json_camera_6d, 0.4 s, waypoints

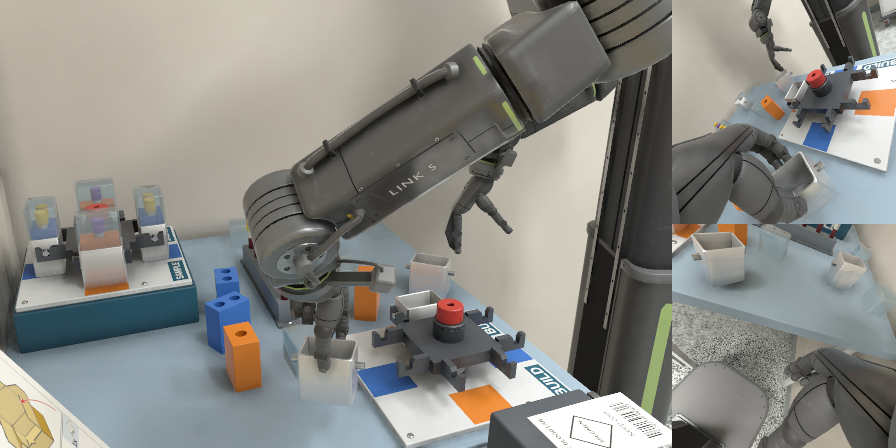R 272 28 1171, 39 91 12, -92 37 14, 81, tips 13 -10 103, 18 89 104, 3 90 105, -11 90 102, -24 88 86. L -7 130 662, 0 93 36, -18 36 -92, 34, tips 12 -14 104, 21 -61 105, 6 -62 105, -8 -34 50, -18 -33 45. Base. Camera 1287, 0 -93 -36
{"right": {"position": [0.272, 0.028, 1.171], "rotation": [-0.087, 0.162, -0.983, -0.918, 0.371, 0.142], "gripper": 0.081, "thumb": [0.013, -0.010, 0.103], "index": [0.018, 0.089, 0.104], "middle": [0.003, 0.090, 0.105], "ring": [-0.011, 0.090, 0.102], "little": [-0.024, 0.088, 0.086]}, "left": {"position": [-0.007, 0.130, 0.662], "rotation": [0.983, 0.067, -0.169, -0.182, 0.356, -0.917], "gripper": 0.034, "thumb": [0.012, -0.014, 0.104], "index": [0.021, -0.061, 0.105], "middle": [0.006, -0.062, 0.105], "ring": [-0.008, -0.034, 0.050], "little": [-0.018, -0.033, 0.045]}, "base": [0.000, 0.000, 0.000]}

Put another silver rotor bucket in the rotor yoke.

{"right": {"position": [0.273, 0.027, 1.171], "rotation": [-0.087, 0.161, -0.983, -0.918, 0.370, 0.141], "gripper": 0.081, "thumb": [0.013, -0.010, 0.103], "index": [0.018, 0.089, 0.104], "middle": [0.003, 0.090, 0.105], "ring": [-0.011, 0.090, 0.102], "little": [-0.024, 0.088, 0.086]}, "left": {"position": [0.069, 0.078, 0.693], "rotation": [0.868, 0.176, -0.465, -0.497, 0.315, -0.809], "gripper": 0.020, "thumb": [0.015, -0.040, 0.097], "index": [0.019, -0.048, 0.102], "middle": [0.005, -0.049, 0.101], "ring": [-0.008, -0.035, 0.047], "little": [-0.018, -0.034, 0.044]}, "base": [0.000, 0.000, 0.000]}
